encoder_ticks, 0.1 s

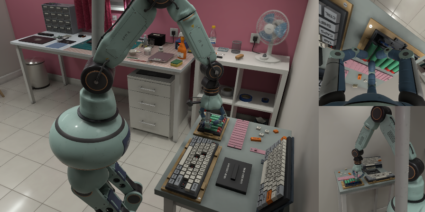R joints -5 25 118 -11 26 -52, 430 17 44, 7 -7 -100, 40 91 -3, 20, tips 0 -19 132, 16 9 132, -15 9 132. Torso joints 286. Base. Camera 224 -928 675, -1 87 -50, 100 2 0
1996,2337,3393,1923,2340,1457,20,0,-19,132,16,9,132,-15,9,132,286,0,0,2048

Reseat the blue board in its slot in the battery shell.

1993,2336,3391,1950,2355,1657,20,0,-20,133,16,9,133,-16,10,133,286,0,0,2048
